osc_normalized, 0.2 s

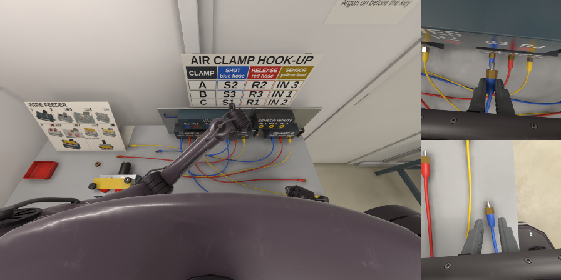R 191 -386 52, 1 -31 -95, -100 -2 0, 22. L 489 -100 181, 30 0 -96, 0 -100 0, 12. Base. Head 0 60. Camera 120 -3 777, 50 0 -87, 0 -100 0

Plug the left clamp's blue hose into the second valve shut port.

[0.000, 0.000, 0.000, 0.000, 0.000, 0.000, 0.59, 0.045, -0.010, -0.026, 0.003, 0.003, -0.013, 1.00, 0.000, 0.000, 0.000, 0.000, 0.000]
